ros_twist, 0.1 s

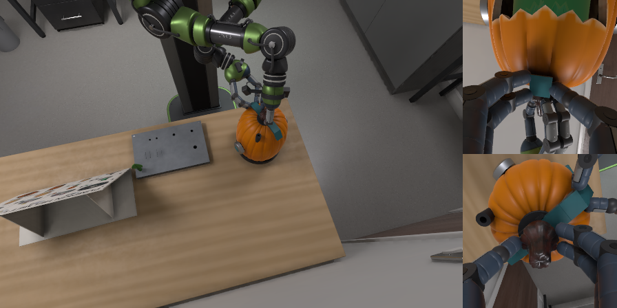R 480 189 254, -1 0 -100, -97 25 1, 38, tips 0 -29 146, 12 25 147, -12 26 147. L 406 160 217, 91 22 -34, -23 97 0, 18, tips 0 19 145, 12 -18 146, -12 -15 146. Base. Camera 851 -20 959, -35 9 -93, 23 97 1

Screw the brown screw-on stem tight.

right_twist: {linear: {x: 0.001, y: 0.001, z: -0.006}, angular: {x: -0.03, y: 0.02, z: -1.89}}
right_gripper: {position: 0.021}
right_thumb: {thumb_x: 0.000, thumb_y: 0.042, thumb_z: -0.011}
right_index: {index_x: 0.000, index_y: -0.027, index_z: -0.006}
right_middle: {middle_x: 0.000, middle_y: -0.035, middle_z: -0.006}
left_twist: {linear: {x: 0.000, y: 0.000, z: 0.000}, angular: {x: 0.00, y: 0.00, z: 0.00}}
left_gripper: {position: 0.003}
left_thumb: {thumb_x: 0.000, thumb_y: 0.000, thumb_z: 0.000}
left_index: {index_x: 0.000, index_y: 0.000, index_z: 0.000}
left_middle: {middle_x: 0.000, middle_y: 0.000, middle_z: 0.000}
cmd_vel: {linear: {x: 0.000, y: 0.000}, angular: {z: 0.00}}
